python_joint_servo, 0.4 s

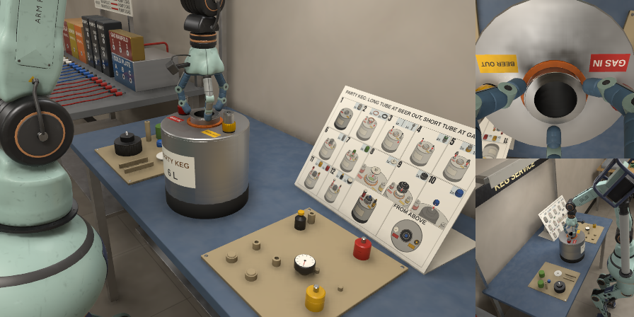R joints -8 -1 118 0 54 -61, 354 51 235, -1 2 -100, 36 93 1, 69, tips 0 -43 146, 37 21 147, -37 20 147. Torso joints 222. Base. Camera -136 -755 556, 53 73 -43, 81 -59 1
arm.servo_j([-0.132, -0.021, 2.059, -0.007, 0.935, -1.066])
arm.gripper.move(0.069)
arm.move_thumb(0.000, -0.043, 0.146)
arm.move_index(0.037, 0.021, 0.147)
arm.move_middle(-0.037, 0.020, 0.147)
torso.move(0.222)
base.move(0.000, 0.000, 0.000)

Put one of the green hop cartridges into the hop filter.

arm.servo_j([-0.132, -0.028, 2.052, -0.007, 0.950, -1.066])
arm.gripper.move(0.080)
arm.move_thumb(0.000, -0.047, 0.146)
arm.move_index(0.041, 0.024, 0.146)
arm.move_middle(-0.041, 0.023, 0.146)
